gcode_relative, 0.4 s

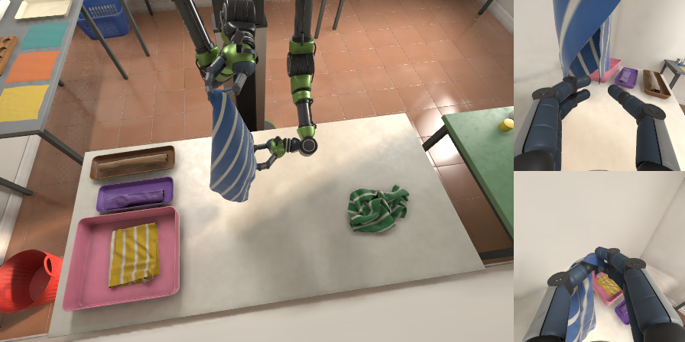R 576 -120 620, 76 -63 -13, -59 -76 26, 0, tips 0 -5 145, 12 2 148, -12 2 147. L 541 -32 188, 41 -91 -3, -91 -41 0, 25, tips 0 21 145, 12 -20 146, -12 -21 146. Base. Camera 1011 -73 1057, -44 5 -90, 15 99 -1

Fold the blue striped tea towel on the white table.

T2 G91 G1 X4.6 Y-9.7 Z-0.8 A-0.6 B0.1 C-0.8 S24.7
